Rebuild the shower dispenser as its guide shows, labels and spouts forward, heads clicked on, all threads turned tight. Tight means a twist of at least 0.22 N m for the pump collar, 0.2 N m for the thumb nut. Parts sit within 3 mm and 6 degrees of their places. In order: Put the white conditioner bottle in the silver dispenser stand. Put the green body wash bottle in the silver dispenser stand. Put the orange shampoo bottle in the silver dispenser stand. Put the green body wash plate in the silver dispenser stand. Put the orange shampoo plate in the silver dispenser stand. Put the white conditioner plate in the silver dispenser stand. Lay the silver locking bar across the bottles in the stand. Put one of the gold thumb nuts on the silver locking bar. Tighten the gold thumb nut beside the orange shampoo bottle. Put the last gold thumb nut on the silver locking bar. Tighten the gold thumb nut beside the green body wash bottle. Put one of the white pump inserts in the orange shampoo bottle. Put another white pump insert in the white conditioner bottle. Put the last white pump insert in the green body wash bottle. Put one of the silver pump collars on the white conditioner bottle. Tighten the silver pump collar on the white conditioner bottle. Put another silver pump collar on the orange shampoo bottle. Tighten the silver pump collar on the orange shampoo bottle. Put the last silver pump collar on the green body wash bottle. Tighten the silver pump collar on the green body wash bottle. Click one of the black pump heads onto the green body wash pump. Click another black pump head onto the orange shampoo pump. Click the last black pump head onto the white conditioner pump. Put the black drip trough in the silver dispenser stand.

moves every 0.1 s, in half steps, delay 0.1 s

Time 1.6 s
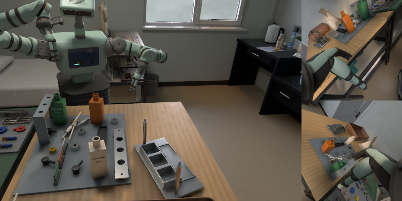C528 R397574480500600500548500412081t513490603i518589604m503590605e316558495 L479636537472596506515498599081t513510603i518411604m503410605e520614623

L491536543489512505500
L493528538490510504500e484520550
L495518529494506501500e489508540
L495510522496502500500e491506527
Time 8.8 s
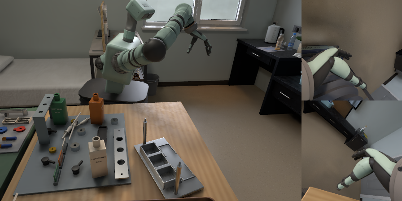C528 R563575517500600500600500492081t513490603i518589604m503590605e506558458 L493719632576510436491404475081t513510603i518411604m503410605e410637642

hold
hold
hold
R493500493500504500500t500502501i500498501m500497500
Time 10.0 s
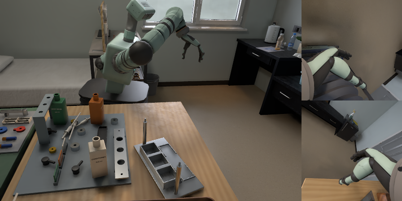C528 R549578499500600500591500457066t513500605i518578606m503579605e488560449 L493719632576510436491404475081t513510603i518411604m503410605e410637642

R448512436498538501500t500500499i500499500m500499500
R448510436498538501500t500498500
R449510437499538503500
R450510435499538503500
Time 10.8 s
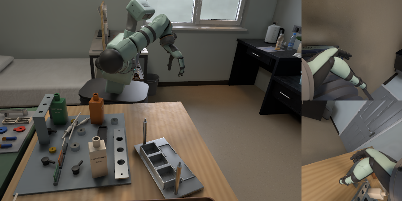C528 R527585470500600501553501415064t513501605i518577606m503578605e460568444 L493719632576510436491404475081t513510603i518411604m503410605e410637642

R450512435498538501500e426498518
R448510436498538501500e427494522
R449510437498538501500e432490526
R451510436498538501500e437486532
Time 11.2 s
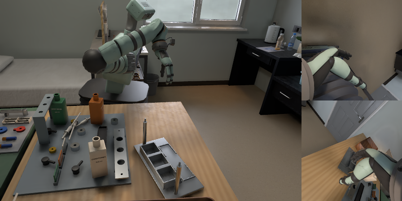C528 R516588455500600501526501404064t513501605i518577606m503578605e444567449 L493719632576509436491404475081t513510603i518411604m503410605e410637642

R451512436498536501500e442484536
R451510436498536501500e450482536
R451510436498538501500e460484530
R451510436500538500500
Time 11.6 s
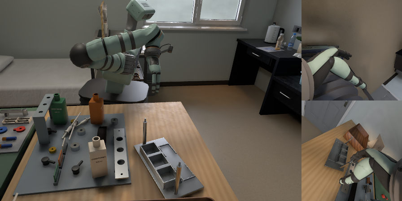C528 R505591441500600501498501400064t513501605i518577606m503578605e433564456 L493719632576509436491404475081t513510603i518411604m503410605e410637642

R451510436499538498500
R451512436498538501500
R451512436498538501500e489500509
R452512438498536501500e492506503
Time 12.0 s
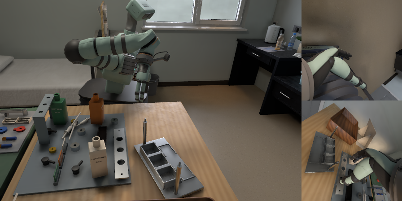C528 R494594426500600501469501405064t513501605i518577606m503578605e428563460 L493719632576509436491404475081t513510603i518411604m503410605e410637642

R452512438498536501500e496508498
R451512436498538501500
R453512435498538501500e507490500
R454512437498538501500e513480501
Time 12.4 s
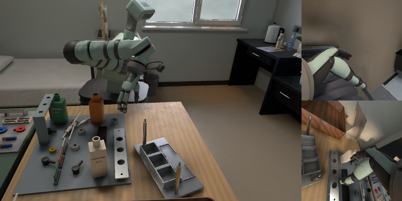C528 R483597412500600501444501417064t513501605i518577606m503578605e428563460 L493719632576509436491404474081t513510603i518411604m503410605e410637642

R454510437498538501500e517484497
R452510438500536500500e520492490
R454512437500536500500e525492487
R454512437498536501500
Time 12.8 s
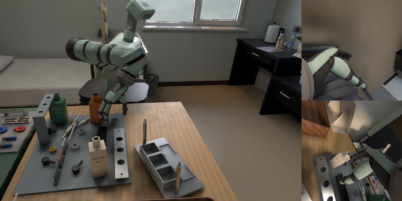C528 R472600397500600501423501437064t513501605i518577606m503578605e433560458 L493719632576509436491404475081t513510603i518411604m503410605e410637642

R456514440498536501500
R466520453498532501500
R477528467498524501500
R489530483498516501500
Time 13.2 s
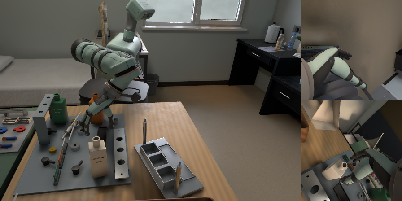C528 R463605385500600501409501458064t513501605i518577606m503578605e439561454 L493719632576509436491404474081t513510603i518411604m503410605e410637642

R497526495498510501500e512504493
R500514500
R501504502
hold
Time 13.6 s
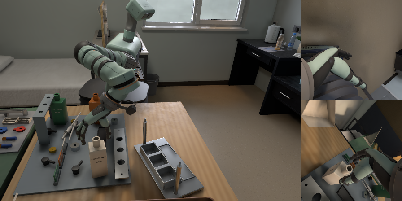C528 R462610383500600500407500464064t513501605i518577606m503578605e441562453 L493719632576509436491404475081t513510603i518411604m503410605e410637642

hold
hold
R499498503
hold
hold
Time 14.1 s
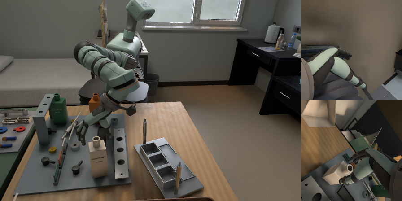C528 R462610383500600500407500464064t513501605i518577606m503578605e441562453 L493719632576509436491404474081t513510603i518411604m503410605e410637642

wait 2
R501496502500502500500
R502494503
R500492504
hold
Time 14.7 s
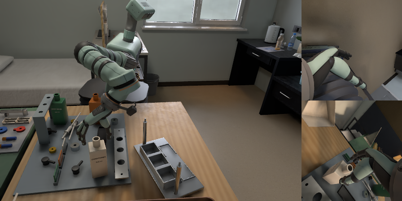C528 R462610384500600500406500465064t513501605i518577606m503578605e441562453 L493719632576510436491404474081t513510603i518411604m503410605e410637642

hold
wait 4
R498508501499500498500
R498520501
R500528500
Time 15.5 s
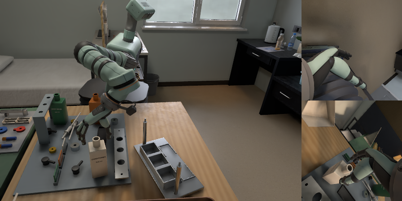C528 R462611384500600500406500465064t513501605i518577606m503578605e440562453 L493719632576509436491404475081t513510603i518411604m503410605e410637642

R500532500
R499526503
R499518503
hold
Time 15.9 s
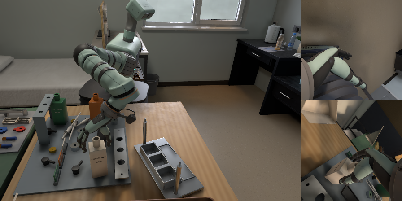C528 R462618383500600500406500465064t513501605i518577606m503578605e440564452 L493719632576510436491404474081t513510603i518411604m503410605e410637642

hold
hold
Rt500503500i500496500m500495500
hold
R501498502i500496500m500495500
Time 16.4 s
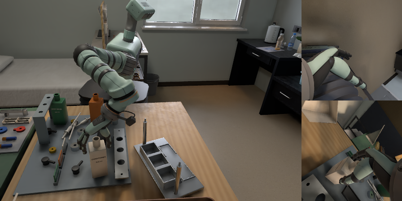C528 R462619383501600500406500465061t513502605i518576606m504576605e440564452 L493719632576509436491404474081t513510603i518411604m503410605e410637642

Rt500503500i500496500m500495500
Ri500496500m500495500
R499496503t500503500i500496500m500495500
Rt500503500i500496500m500495500
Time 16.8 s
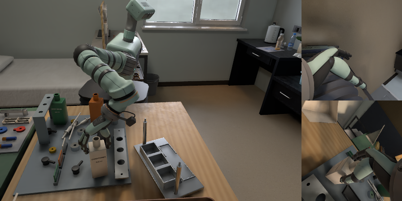C528 R462619383501600500406500465052t513505605i518571606m504570605e440564452 L493719632576509436491404474081t513510603i518411604m503410605e410637642

Ri500495500m500495500
Rt500498500i500495500m500500499
Rt499500500i500499500m500499500
Rt500509499i500497499m500498499
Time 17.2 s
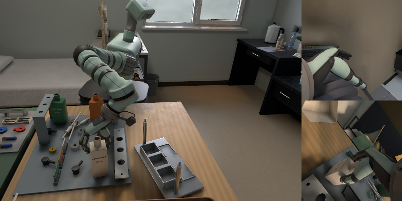C528 R462619383501600500406500465050t513504605i518567606m504567605e440564452 L493719632576509436491404474081t513510603i518411604m503410605e410637642

Rt501518499i500493499m500495499
Rt501521498i500489499m500493499
Rt501519498i500488498
R499488503t501520498i499486498m500491499
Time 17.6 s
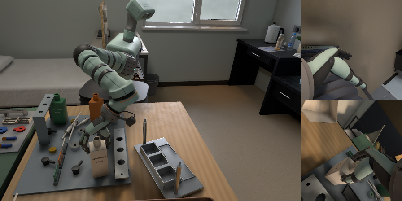C528 R462619383501600500406500465047t513507605i518567605m503567605e440564452 L493719632576509436491404474081t513510603i518411604m503410605e410637642

R499476503m500491498
R501464502500496500500i499487498
R504454502500488500500t501520497e491494508
R508450505500478500500
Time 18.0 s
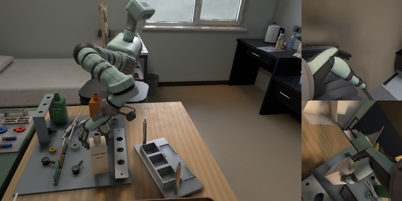C528 R463612383500600500408500461047t513507605i517566605m503566605e439563453 L493719632576510436491404474081t513510603i518411604m503410605e410637642

R515452505500470500500
R522462505500466500500
R535478507500462500500
R541490510499462498500
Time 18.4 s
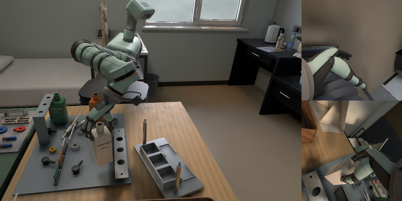C528 R468605384500600500421500439047t513507605i517566605m503566605e437561455 L493719632576509436491404475081t513510603i518411604m503410605e410637642

R544496510499462498500
R546496509500462500500e494512499
R546496509500462500500e495514496
R546496509500462500500e495512496
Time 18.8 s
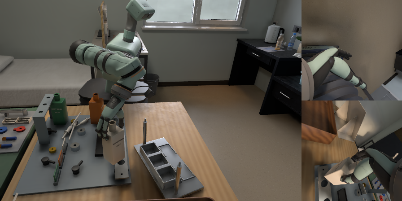C528 R478605386500600500442500419047t513507605i517566605m503566605e435563455 L493719632576510436491404474081t513510603i518411604m503410605e410637642

R544496510500462500500
R544498510499462498500
R544496510501462497500
R543496509502462499500
